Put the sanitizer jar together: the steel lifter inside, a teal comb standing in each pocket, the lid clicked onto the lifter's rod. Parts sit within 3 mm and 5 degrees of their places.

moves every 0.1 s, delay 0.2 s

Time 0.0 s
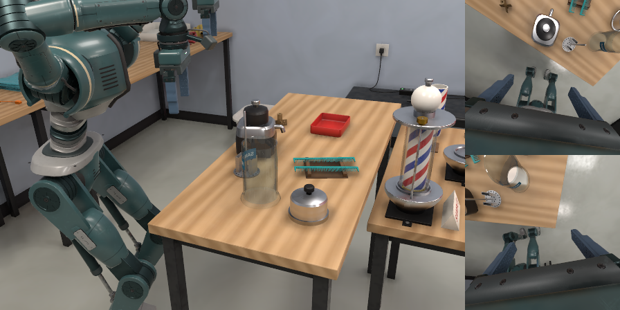C526 R465590502500600499489499401110e397537472 L480572592501600500490500401110e452532660

hold
B501500497
B504501488
B508502475
B512504462
B515505451
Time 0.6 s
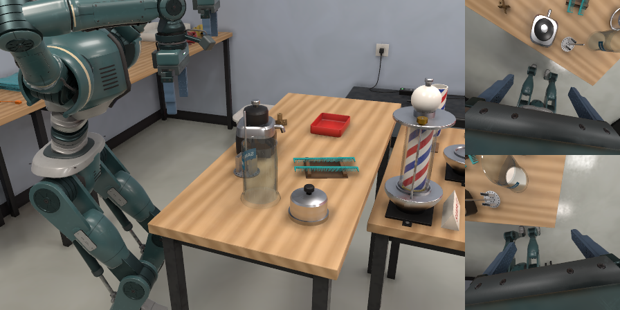C526 R463590499500600499485499401110e394537471 L481572589501600500486500401110e456532658

B518505442
B520505434
B522505428
B524506424
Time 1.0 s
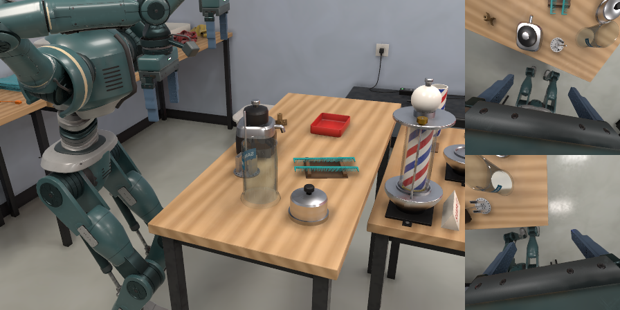C526 R455590487500600499469499405110e382537471 L487572573501600500470500405110e473532645

B525506422
B524506422
B523506425
B522506430
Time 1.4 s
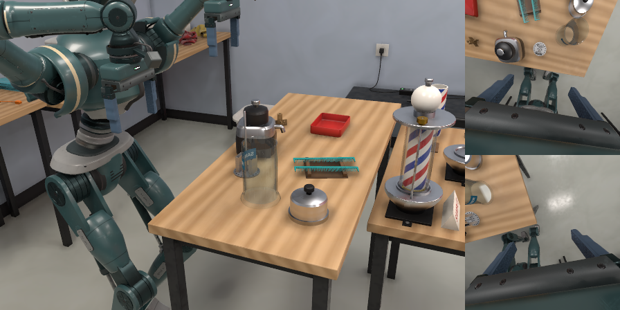C526 R440590473500600499448500414110e365537474 L491572549501600500449501414110e494532622

B520505437
B517504445
B514504454
B510503465
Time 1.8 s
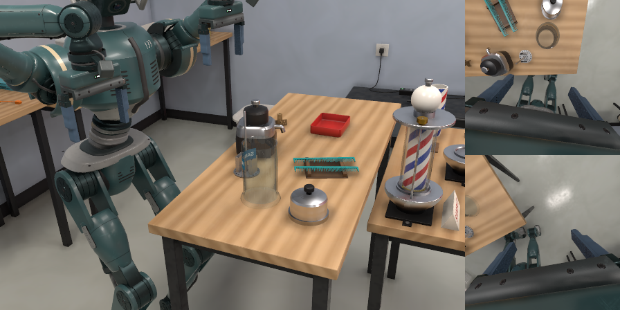C526 R425590464500600499433500426110e352537479 L490572528501600500433501425110e507532600

B507502478
B503501491
hold
hold
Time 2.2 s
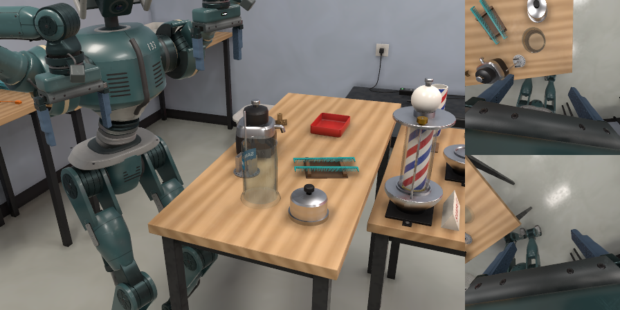C526 R418590461500600499428500431110e347537482 L488572521501600500428501430110e510532591

hold
hold
hold
R500504500e500504500 L500504500e500504500
R500512500e500512500 L500512500e500512500
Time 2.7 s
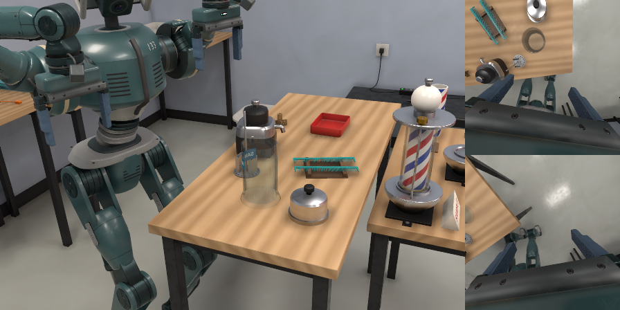C526 R419590462500600499428499431110e347537482 L488572521501600500428501430110e510532591

R500520500e500519500 L500520500e500519500
R500525500e500523499 L500525500e501523500
R500526500e500523499 L500526500e502524500
R500524500e500522499 L500524500e501522500
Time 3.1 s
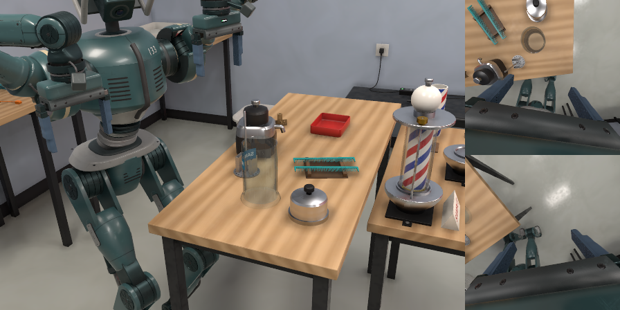C526 R419597462500600499428499431110e347544482 L488578521501600500428501430110e511539591

R500521500e500521500 L500521500e500520500
R500519500e500520500 L500519500e500520500
R500515500e500519501 L500516500e499519500
R500508500e500513502 Le498513500
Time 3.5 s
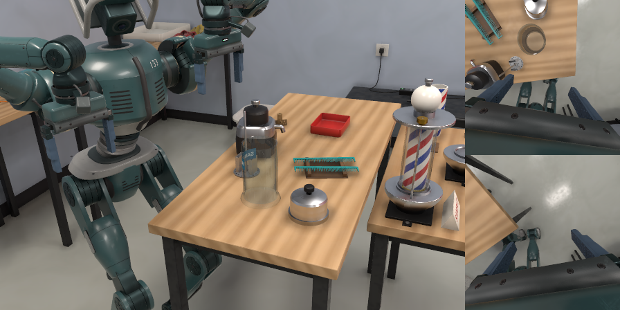C526 R419607462500600499428499431110e347553482 L488588521501600500428500430110e511548591

L500502500
hold
hold
hold
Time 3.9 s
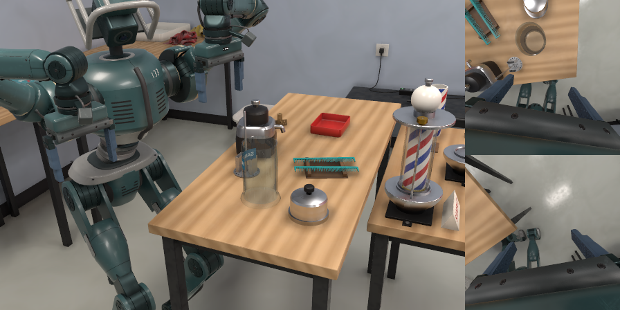C526 R419610462500600499428499431110e347556482 L488591521501600500428500430110e510551591

L502502505499502500493
L504503511499505499480
L507505517498508499500
L508507521497509499481
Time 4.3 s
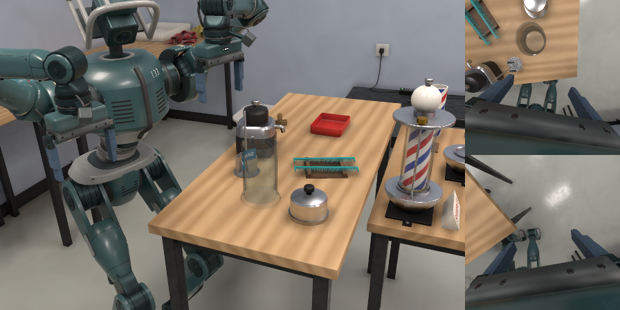C526 R419610462500600499428500431110e347556482 L489592522501600499427500432100e512552594

L509509523497510498500
L509509523497511498482
L509509523497511499500e511508528
L509510524498511499482
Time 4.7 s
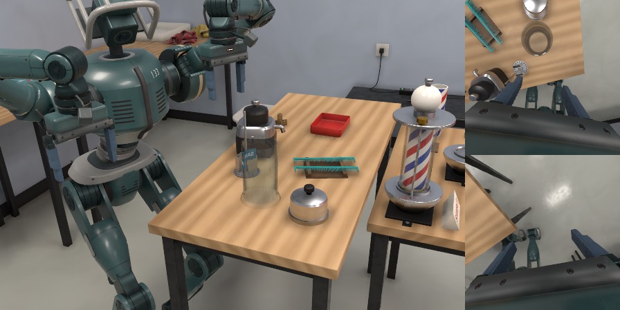C526 R419610462500600499428500431110e347556482 L492595531503600495418500443073e518555604

L509512524498511498500
L508513523497510498486
L509514523497510498500
L509514524497511498500
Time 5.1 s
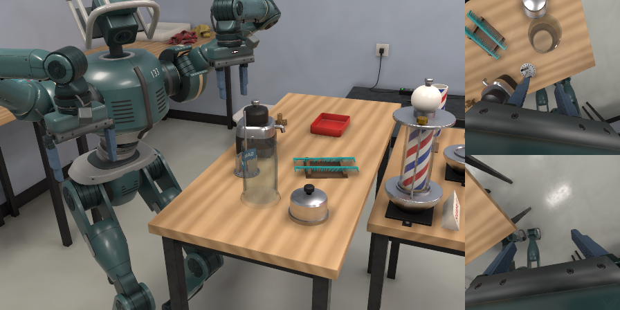C526 R419610462500600499428500431110e347556482 L497600541504599490410499457046e523560617

L509516525497511499500
L509516524497511499500
L507513519498509499500
L504509513499506499500
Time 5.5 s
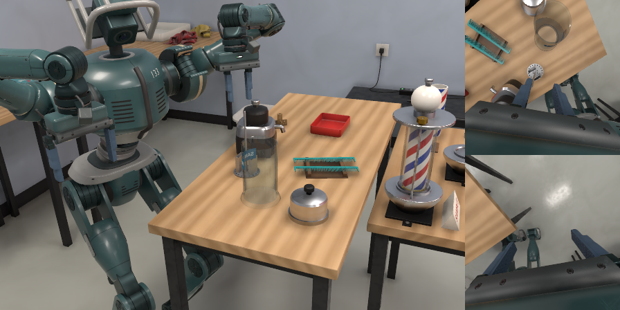C526 R419610462500600499428500431110e347556482 L501606551504599484404500472041e527569630

L502505506
hold
hold
hold
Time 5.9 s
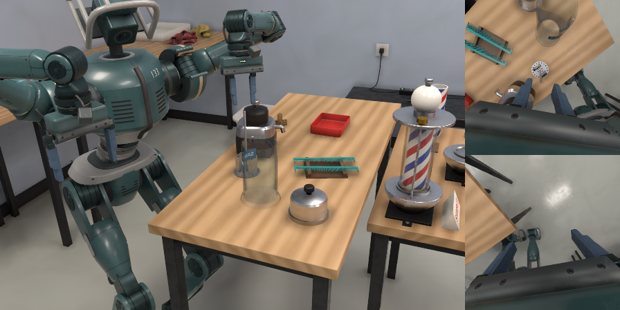C526 R419610462500600499428500431110e347556482 L503609556504598482402500479041e527572634

hold
L500504501e499499502
L500510501500500499495e499501503
L501516500e501504502
R500500500 L501519499500500500488
